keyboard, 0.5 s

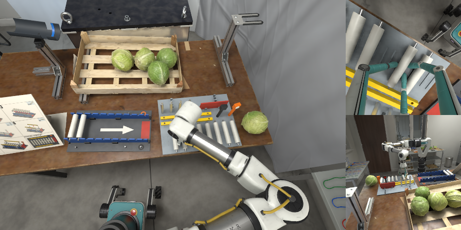R 76 843 256, 0 100 0, -99 0 -13, 28, tips 0 -23 199, 15 11 198, -15 11 198. Base. Camera 868, 3 91 41, 100 -3 0

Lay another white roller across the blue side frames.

> r5 s1 x17
